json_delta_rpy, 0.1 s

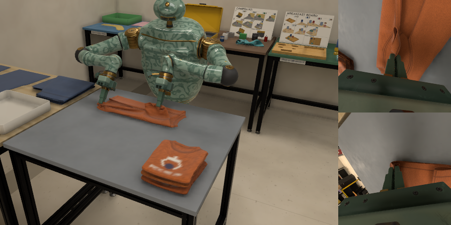R 557 -175 34, 59 1 -81, -81 1 -59, 3. L 498 119 59, 49 0 -87, -87 -1 -49, 3. Base. Camera 1673 699 686, -81 -36 -45, -42 91 3

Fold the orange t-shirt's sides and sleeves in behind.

{"right": {"position": {"x": -0.3, "y": -0.1, "z": -1.3}, "rotation": {"roll": -0.1, "pitch": -0.6, "yaw": 0.0}, "grip": 0.05}, "left": {"position": {"x": -1.2, "y": 0.2, "z": -4.7}, "rotation": {"roll": 0.2, "pitch": -0.4, "yaw": 0.0}, "grip": 0.00}}
